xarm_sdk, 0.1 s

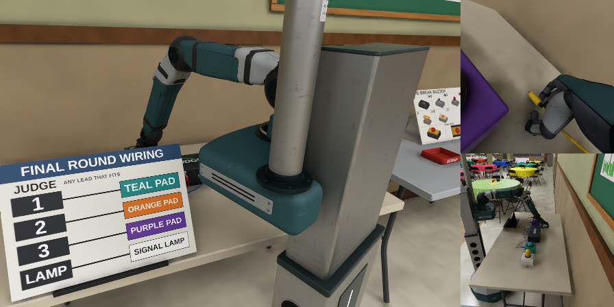R 723 58 -1, 2 14 -99, 99 -13 0, 11, tips 17 28 106, 18 66 108, 6 43 74. Base. Camera -287 526 583, 64 -65 -41, -70 -71 4
arm.set_servo_cartesian([722.7, 58.1, -0.8, -179.9, -7.8, 82.8])
arm.set_gripper_position(100)
arm.move_thumb(17.2, 28.2, 106.4)
arm.move_index(17.5, 65.5, 107.7)
arm.move_middle(6.3, 43.5, 74.0)
base.move(0.0, 0.0, 0.0)

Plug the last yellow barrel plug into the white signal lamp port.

arm.set_servo_cartesian([719.6, 64.9, 0.1, -179.9, -10.6, 79.9])
arm.set_gripper_position(101)
arm.move_thumb(17.1, 28.9, 106.1)
arm.move_index(17.1, 65.9, 108.1)
arm.move_middle(6.3, 43.3, 73.7)
base.move(0.1, 0.0, 0.0)
